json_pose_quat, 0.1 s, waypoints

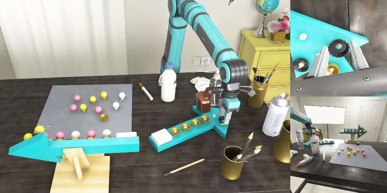R 610 378 58, 0 0 -100, 86 51 0, 38. Camera 1551 369 834, -75 -27 -60, -33 94 0
{"arm": {"position": [0.610, 0.378, 0.058], "rotation": [0.001, 0.497, 0.868, -0.001], "gripper": 0.038}}

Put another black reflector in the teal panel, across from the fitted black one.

{"arm": {"position": [0.610, 0.378, 0.046], "rotation": [0.002, 0.497, 0.868, 0.000], "gripper": 0.034}}
